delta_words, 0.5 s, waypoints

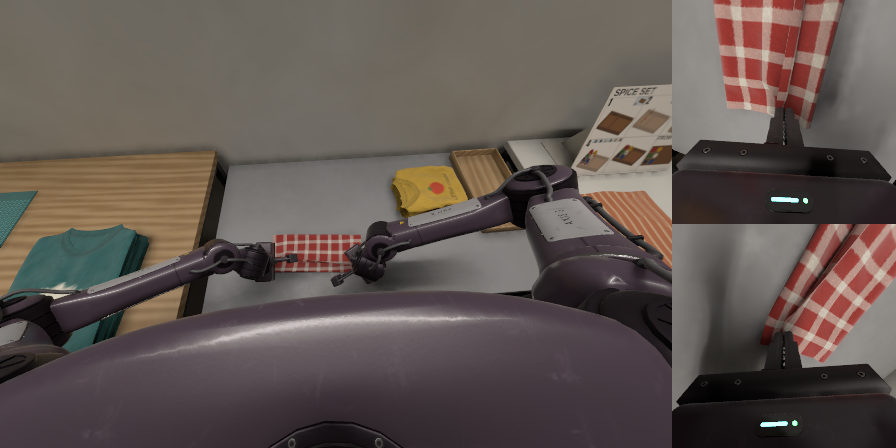R 72 721 237, -4 94 34, -58 -29 76, 2. L -209 721 242, -3 94 33, 3 34 -94, 2. Base. Head -6 62. Camera 1495, 0 88 47, 100 0 0

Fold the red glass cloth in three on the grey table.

R right 1 near 3 tipaway 0 open 16 L right 1 near 9 tipaway 0 open 16 B500500500
